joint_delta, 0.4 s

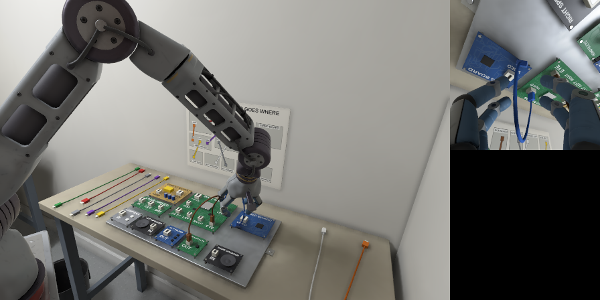R joints 19 34 101 34 48 161, 874 -82 97, 16 39 -91, -92 40 1, 46, tips 18 -31 146, 18 31 146, -18 31 147, -18 -31 147. Torso joints 355. Base. Camera 435 -581 531, 57 74 -35, 80 -60 3

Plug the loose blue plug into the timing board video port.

R476518486431480546490t500505500i500494500m500494500r500506500 B500500500
